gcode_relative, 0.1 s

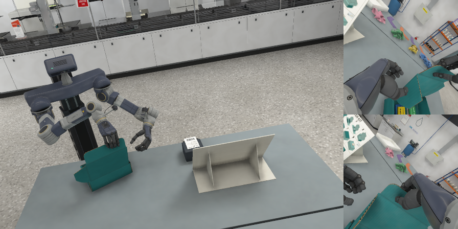R 658 29 1076, 23 0 -97, 97 2 23, 0, tips 16 35 124, 23 49 125, 3 49 122, -13 48 121, -28 50 109. L 632 139 1005, -2 -95 -31, -97 -6 25, 37, tips 15 -21 124, 21 -72 125, 4 -73 125, -12 -73 122, -27 -75 109. Base. Camera 1915 -316 1932, -76 43 -50, 55 82 -14

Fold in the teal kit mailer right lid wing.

T1 G91 G1 X0.5 Y0.1 Z0.6 A0.0 B0.0 C0.0 S0.9
T1 M100 (thumb) -0.6 -1.9 -0.7
T1 M100 (index) 0.5 1.0 0.0
T1 M100 (middle) 0.1 1.0 -0.1
T1 M100 (little) -0.7 1.3 0.1
T2 G91 G1 X0.0 Y0.0 Z0.0 A0.0 B0.0 C0.0 S36.5
